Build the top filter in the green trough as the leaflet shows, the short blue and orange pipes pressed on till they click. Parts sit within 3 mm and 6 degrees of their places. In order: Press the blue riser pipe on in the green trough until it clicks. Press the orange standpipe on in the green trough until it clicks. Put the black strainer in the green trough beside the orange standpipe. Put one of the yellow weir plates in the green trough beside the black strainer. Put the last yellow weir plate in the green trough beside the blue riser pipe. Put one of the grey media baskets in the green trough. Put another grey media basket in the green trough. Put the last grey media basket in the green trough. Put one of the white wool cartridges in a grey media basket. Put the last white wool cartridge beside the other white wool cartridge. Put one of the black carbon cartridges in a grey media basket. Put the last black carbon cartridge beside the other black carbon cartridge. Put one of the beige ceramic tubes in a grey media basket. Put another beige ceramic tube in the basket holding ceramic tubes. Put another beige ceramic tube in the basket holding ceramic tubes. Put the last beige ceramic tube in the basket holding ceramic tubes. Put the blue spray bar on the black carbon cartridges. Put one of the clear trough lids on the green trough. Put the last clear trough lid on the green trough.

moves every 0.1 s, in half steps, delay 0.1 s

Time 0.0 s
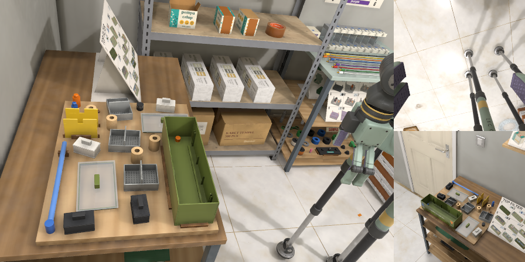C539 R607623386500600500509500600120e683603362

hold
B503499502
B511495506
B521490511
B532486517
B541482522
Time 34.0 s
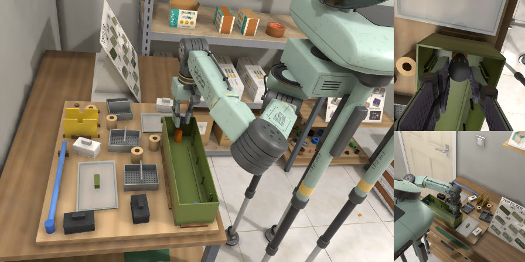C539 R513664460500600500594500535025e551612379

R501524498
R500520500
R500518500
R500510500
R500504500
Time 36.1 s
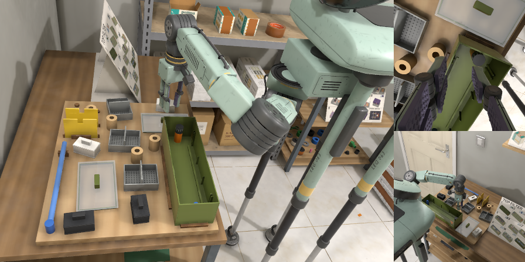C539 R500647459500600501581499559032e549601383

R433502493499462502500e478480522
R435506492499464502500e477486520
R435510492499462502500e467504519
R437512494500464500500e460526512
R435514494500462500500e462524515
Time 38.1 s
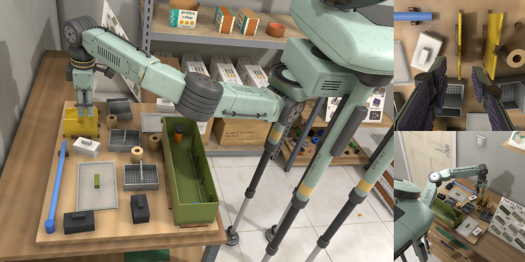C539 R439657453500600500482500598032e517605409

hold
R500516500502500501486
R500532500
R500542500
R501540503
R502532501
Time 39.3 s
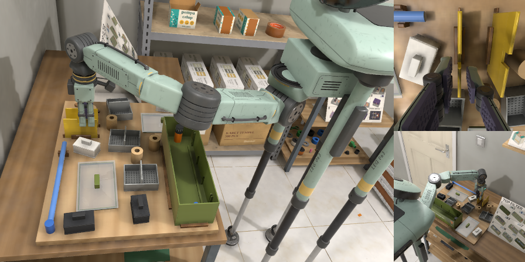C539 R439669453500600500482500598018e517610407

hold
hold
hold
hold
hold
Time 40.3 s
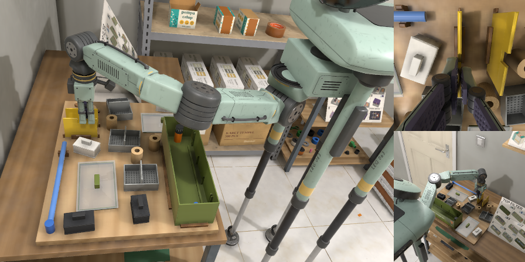C539 R439667453500600500482500598003e517609407

R518424502498502499500
R537420501500504500500e526454492
R562426503500508500500e541452476
R584440502501510498500e552462462
R594458503501508498500
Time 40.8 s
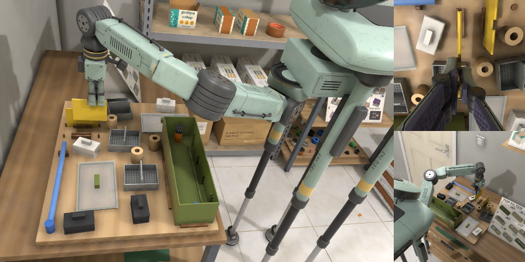C539 R449648454499600500487500599003e523600405

R600472503501508498500e549502451
R604480504501510498500e548512450
R604486502501510496500e552502456
R606488503499510496500e557494461
R606490505499510497500e558496464
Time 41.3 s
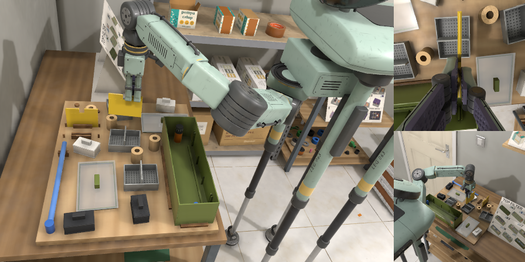C539 R476641454499600500495500600003e538597392

R604490504501508498500e557498468
R606490505501508496500e558496470
R606492505501510496500
R602496503501510498500
R594502503501506498500
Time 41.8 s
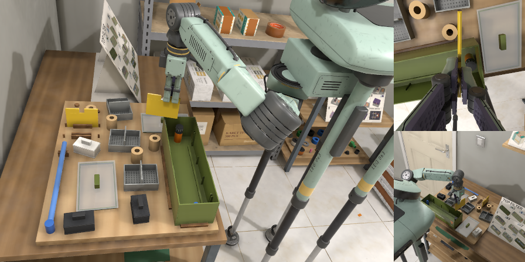C539 R505638455499600500504500600003e553596383

R573510502501504496500
R547516503e525506489
R523518501
R508516501
R502512501
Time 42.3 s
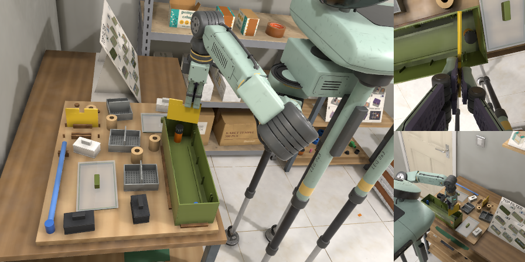C539 R519641456500600500507500600003e562598379

R500510500
hold
hold
hold
hold
R500518500500498500500
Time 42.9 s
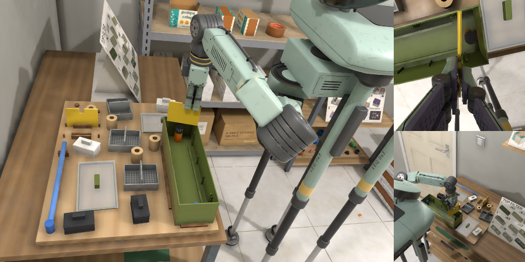C539 R519643456500600500507500600003e562600378

R499534502500496500500
R499532504499486502500
R501520504499474502500
R501514504500472500500
R501512504500476500500
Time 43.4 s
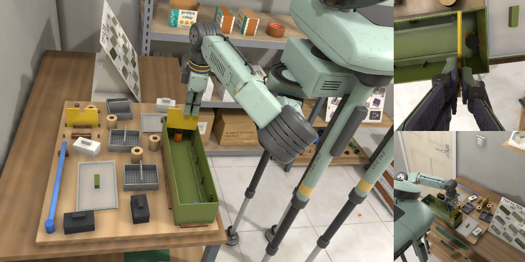C539 R519649456500600500493500600003e562600378

R499510504500484500500
R499510502500490500500
R500512500
R500516500
R500528500e501506496
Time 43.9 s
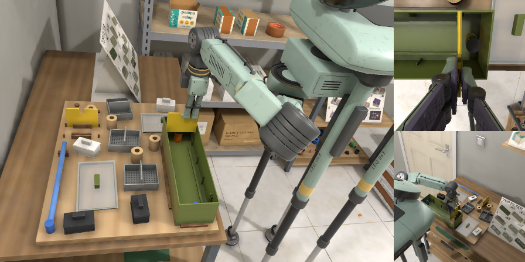C539 R519653457500600500482500598003e563598379

R500542500e499510496
R500552500e496516494
R500556500e494518494
R500546500
R500528500
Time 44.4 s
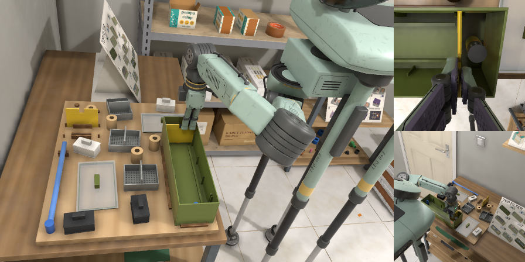C539 R519665457500600500482500598003e562602378

R502514501
hold
hold
R500502500500500500510
R500502500500500500505
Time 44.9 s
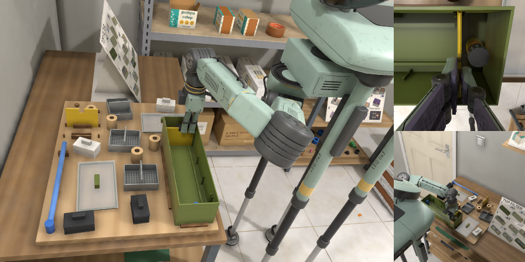C539 R519668457500600500482500598003e561603377

hold
hold
R500496500
R500476500
R498452499
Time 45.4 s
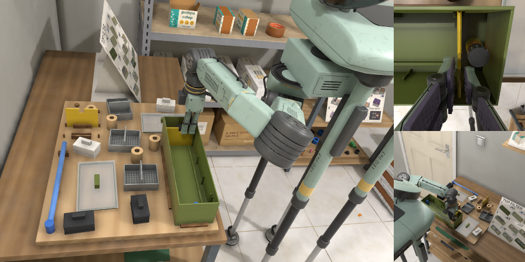C539 R519667457500600500482500598011e561603377

R483432501
R463422505e469496511
R436434509e443504520
R413458510
R400480510
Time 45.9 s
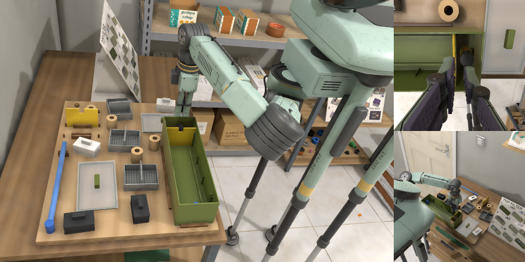C539 R509650458500600500482500598011e556601380

R398496511
R398508511e436500536
R398514511e440504537
R398516511e441508540
R395518512e438514543
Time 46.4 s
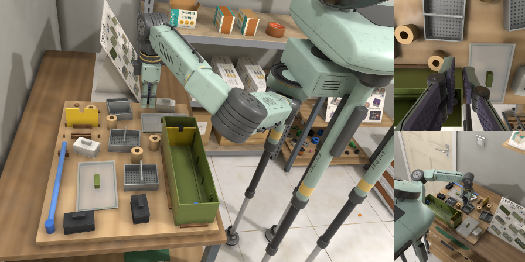C539 R481650461501600500482500598011e538601390

R395518512e442514544
R395518512e442516549
R398516511e443516553
R400516510e446516556
R406516510e450516557
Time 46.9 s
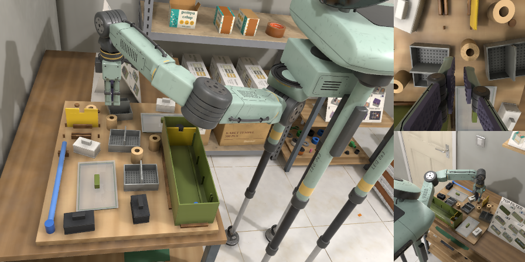C539 R454654465501600500482500598011e521605404

R415516508e458516554
R439510508
R461508504
R480504502
hold
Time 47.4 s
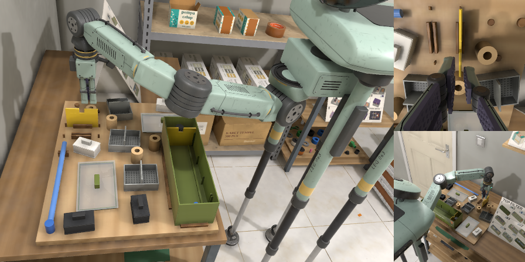C539 R437657466501600500482500598011e511608417

R498500499
hold
R500504500500500500507
R500516500
R500530500
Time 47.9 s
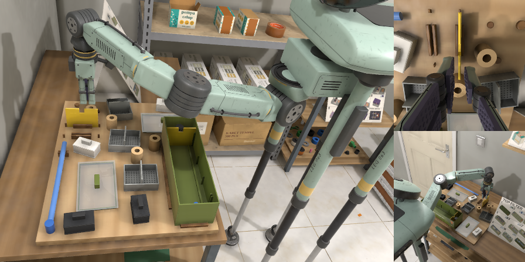C539 R436658467500600500482500598015e511609417

R500540500
R500540500502500501500
R500534500e500512494
R500526500
hold
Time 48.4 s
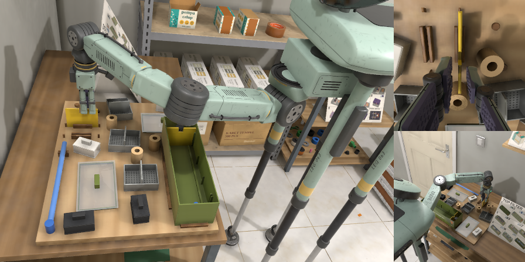C539 R436668467500600500482500598018e511613415

hold
R500500500
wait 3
R500500500500500500482
hold
hold
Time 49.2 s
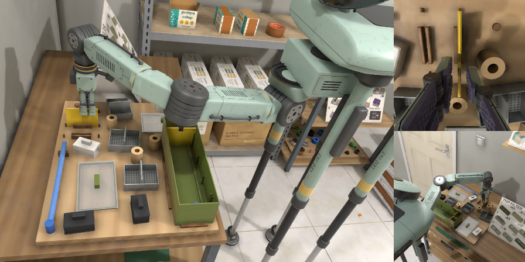C539 R436669467500600500482500598017e511614415

hold
hold
hold
hold
hold
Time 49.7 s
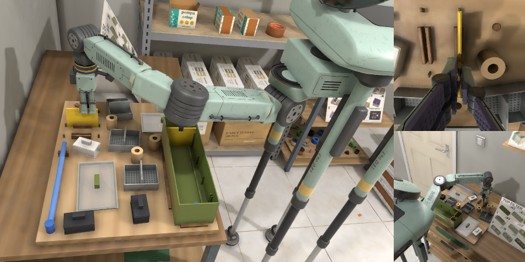C539 R436669467500600500482500598003e511614415

R500488500
R500466500
R506440496
R517420487e516458495
R536416472500502500500e531450476
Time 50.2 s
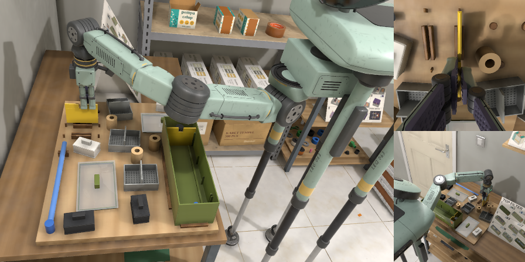C539 R437662466500600500482500598003e511611415

R556426455498504499500
R571446441500506500500
R580464435501508498500
R585476431501508498500e574488427
R587486431501506496500e579490431
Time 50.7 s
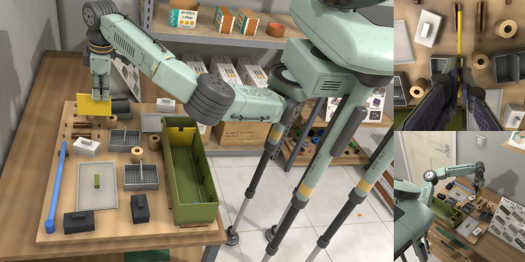C539 R452645454498600500486500599003e524602402

R588492429499506497500
R588492429499508497500
R585492431501508498500
R585492431501506498500e590508449
R587492431501506498500e594508455
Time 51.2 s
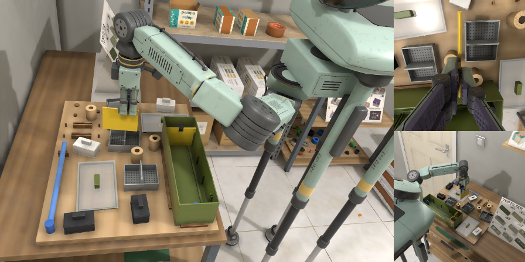C539 R475641435499600500493500600003e547602384

R587492431501508496500e592512462
R588494429501508498500e601512467
R585492431501506498500e609492481
R587492431499506497500e611492487
R588492429499506497500e610504491
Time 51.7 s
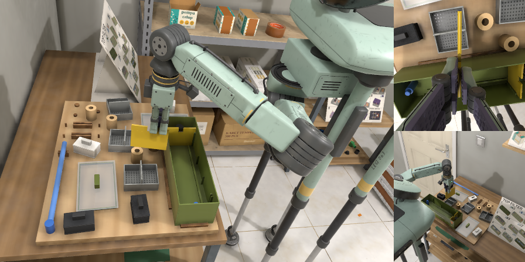C539 R498639417499600500499500600003e574603374

R586494429501508498500e613496503
R585496431501508498500e614494511
R582498434e611488521
R577504438500502500500e594500522
R562512451501502498500e571514514
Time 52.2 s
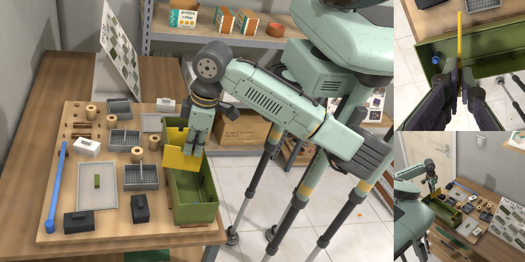C539 R521638398499600500505500600003e605602375

R540518469e545512510
R519518485e525492512
R506516494498500499500e517484512
R501512498e508486509
R500508500
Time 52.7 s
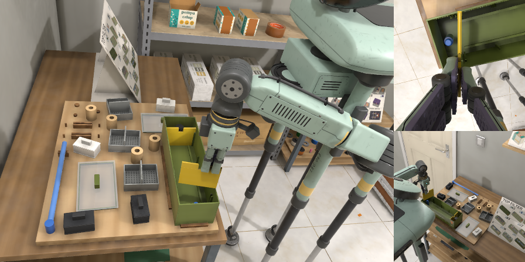C539 R531642390500600500506500600003e618603379

R500504500
hold
hold
R500518500
R499534502500496500500
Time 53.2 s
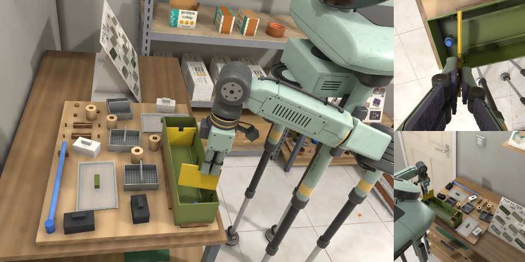C539 R531643390500600500506500600003e618602379

R501532504500486500500
R501520504500476500500
R501514504500474500500e506488506
R501512504500476500500
R499510504500482500500
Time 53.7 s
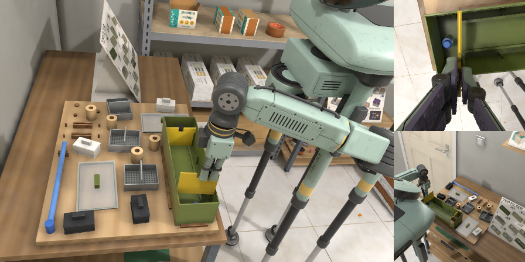C539 R531650391500600500491500600003e619603379

R499508502500488500500
R499512502
R500518500
R500530500
R500542500
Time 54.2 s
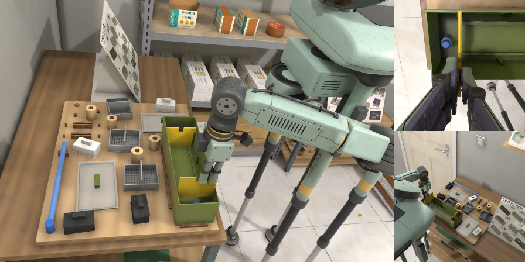C539 R531653392500600500482500598003e620603379

R500552500e504518495
R500554500e503516497
R500544500
R500530500499500502500
R500516500
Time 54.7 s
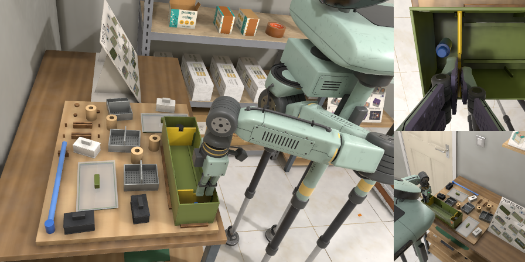C539 R531666392500600500482500598003e620608378

hold
hold
R500502500500500500510
R500502500500500500505
hold
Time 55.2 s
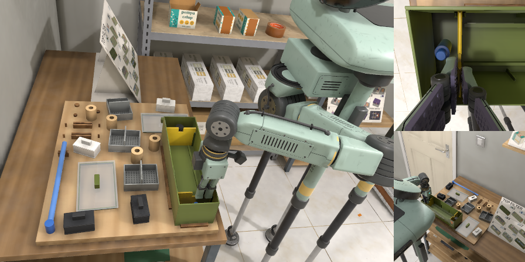C539 R531668392500600500482500598007e620609378

hold
R500486500
R500462500
R495442503500508500500
R489436507500524500500e483478501
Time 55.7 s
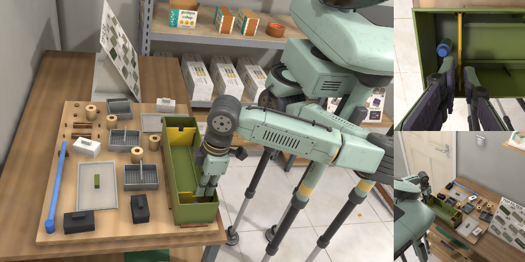C539 R531662392500600500482500598011e620608378

R480446508500534500500e473478498
R473462512500538500500
R468478515500538500500
R465488516500538500500
R465496516500538500500
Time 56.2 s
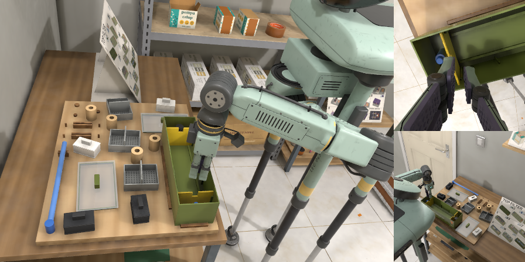C539 R524651395499600500515500599011e613604376

R463502517500538500500
R461506517500538500500e456506488
R463510517500536500500
R465510518500536500500
R465512518500538500500
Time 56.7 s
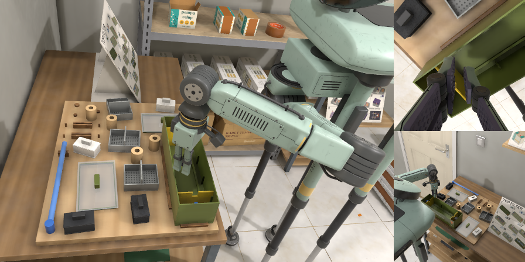C539 R514652400500600500548500588011e600607373

R465514516500538500500
R465516516500538500500e460512493
R465516516499538502500e461510496
R465514516499538502500e461514496
R465516516500538500500e457516497
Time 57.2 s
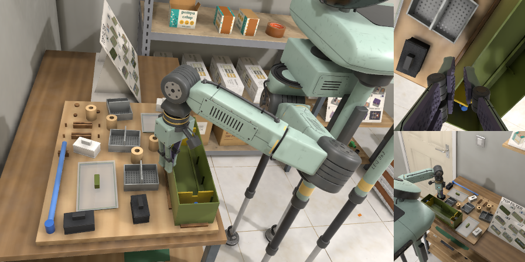C539 R505656404500600500576500565011e588610371

R465516516500538500500e456516499
R465516518500538500500e460512500
R465514516499538502500
R463516517499536502500
R460518519500534500500
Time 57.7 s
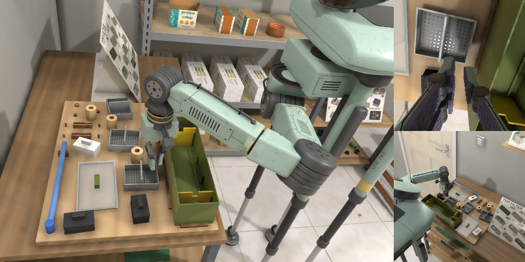C539 R495660409500600500594500534011e577614371

R463516517500526500500
R468514515499516502500
R477510512
R487506506
hold
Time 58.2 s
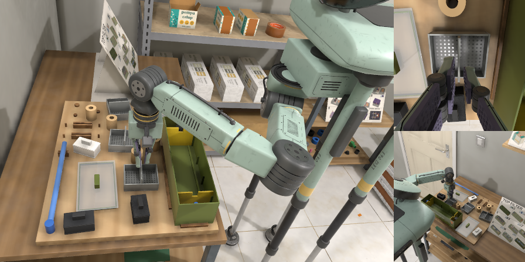C539 R487664413500600500598500517011e566618372

hold
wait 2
R502518501500500500507
R502536501e503514497
R500546500e503516497
R500546500e503518497
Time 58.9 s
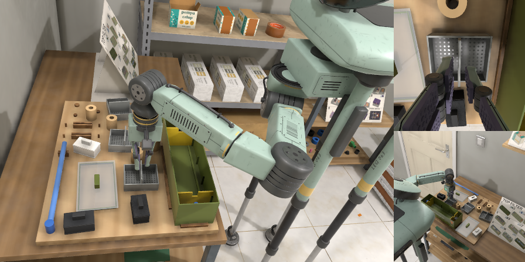C539 R487668413500600500598500518018e566620372

R500540500
R500528500
R500516500
hold
hold
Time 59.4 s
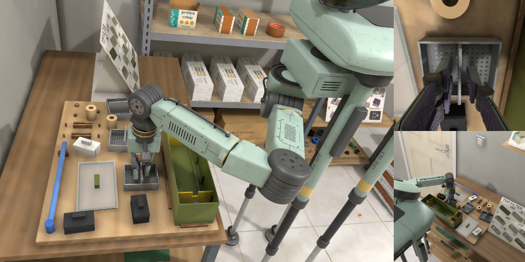C539 R487677413500600500598500518018e566624371

hold
R500500500502502501482
hold
R500500500500500500500
hold
hold
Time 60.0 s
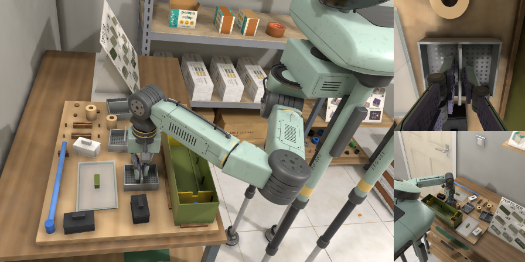C539 R487677413500600500599500517007e567624371

hold
hold
hold
R500486500
R500462500
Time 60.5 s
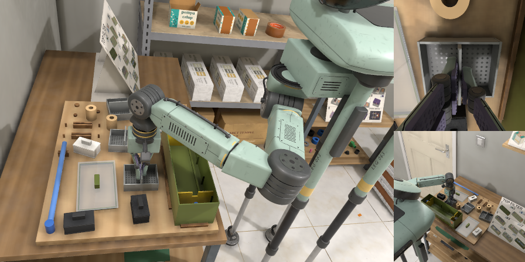C539 R487677413500600500599500517003e567624371

R502434501
R502410501e498452508
R510402509501500498500e496444511
R525406527501500496500e502440513
R542428547501500496500e515426518
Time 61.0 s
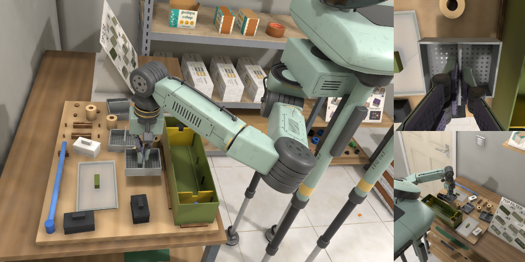C539 R488659414500600500599500517003e566614372

R557456565500500494500e522434516
R567482574502498494500e518462510
R571498580502498494500e513482504
R570506577e500502500
R561510570502500494500
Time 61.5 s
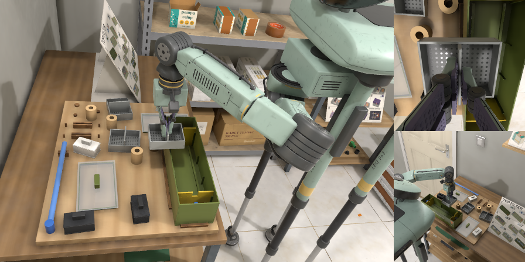C539 R503648431504600500598496518003e571601375

R551510556
R537508541
R520508523
R507510511
R501510503
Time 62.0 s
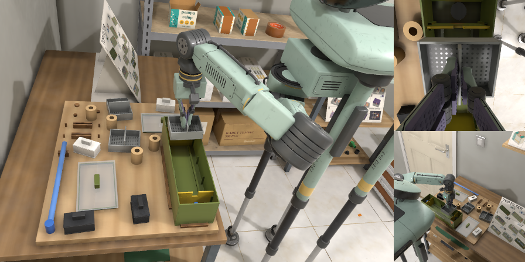C539 R515650444506600501598494518003e570601376

R500508500
R500506500
hold
hold
hold
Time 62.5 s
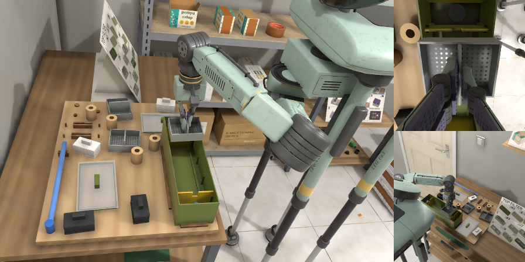C539 R515652444506600501598494518003e570602375

R501506498
R499514497
R499514497
R498510499
R498506499
R496504499
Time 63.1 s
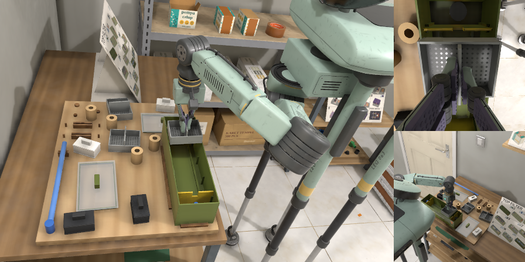C539 R515654444506600501598494518003e570604375

R498504499501500504500e508496501
R502510501499500508500
R504524499498500508500
R504538499498500506500
R502544501
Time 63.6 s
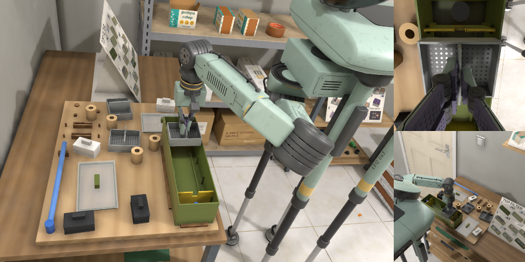C539 R515657444502600500598498518003e571604374

R501544503501500503500
R501536503
R502530501e500506500
R500530500
R501534498
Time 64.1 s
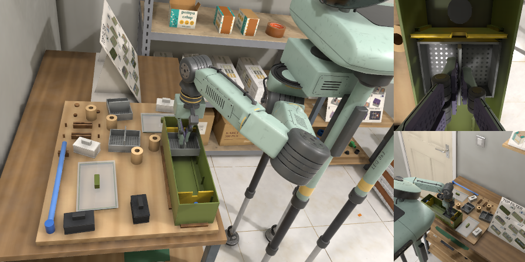C539 R516668444500600501598500518003e571609373

R500530500
R500524500
R500512500
hold
hold
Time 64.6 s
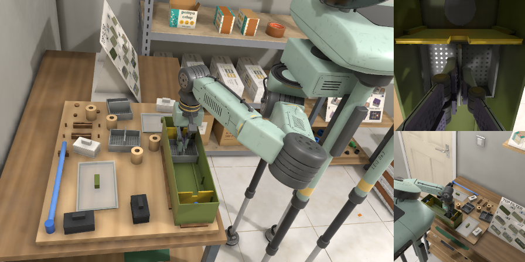C539 R516675444500600501598500518003e571612372

R501502498500500500510
R501502498500500500508
R500502500
hold
R500486500
